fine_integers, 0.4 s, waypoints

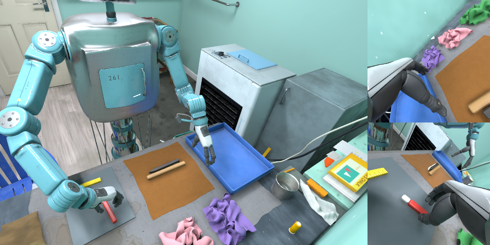R 488 -221 44, 0 0 -100, -11 99 0, 36, tips 15 22 124, 21 72 125, 4 72 125. L 494 195 129, 0 0 -100, -100 0 0, 96, tips 15 12 123, 21 -106 124, 4 -106 125. Base. Camera 945 -253 814, -62 46 -64, 53 84 9
48841,-22056,4428,1672,-31361,-34,3571,1524,2155,12425,2096,7229,12502,433,7223,12536,49418,19491,12858,-22214,22214,1,9600,1514,1197,12310,2122,-10565,12424,411,-10619,12530,0,0,0

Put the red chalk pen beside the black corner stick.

48817,-22137,2362,1661,-31362,-13,3587,1535,2131,12427,2074,7228,12486,435,7230,12532,49413,19485,12857,-22215,22214,2,9600,1513,1197,12310,2122,-10565,12424,411,-10618,12530,-17,-4,0
